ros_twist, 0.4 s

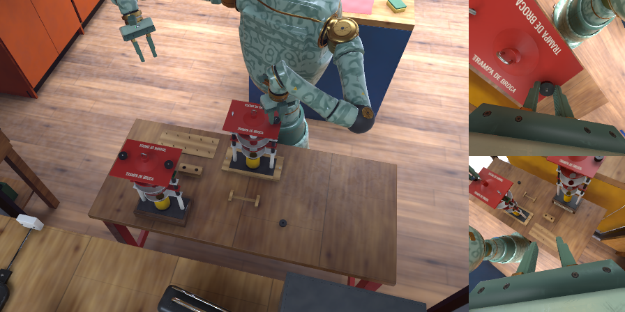R 488 -288 465, 20 49 -85, 93 -37 0, 36. L 359 187 330, 0 0 -100, -86 51 0, 27. Base. Camera 1120 629 1365, -43 -37 -82, -61 79 -3

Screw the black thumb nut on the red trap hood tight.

right_twist: {linear: {x: 0.000, y: 0.000, z: 0.000}, angular: {x: 0.00, y: 0.00, z: 0.00}}
right_gripper: {position: 0.036}
left_twist: {linear: {x: 0.001, y: 0.000, z: 0.000}, angular: {x: 0.00, y: 0.00, z: -0.01}}
left_gripper: {position: 0.040}
cmd_vel: {linear: {x: 0.000, y: 0.000}, angular: {z: 0.000}}
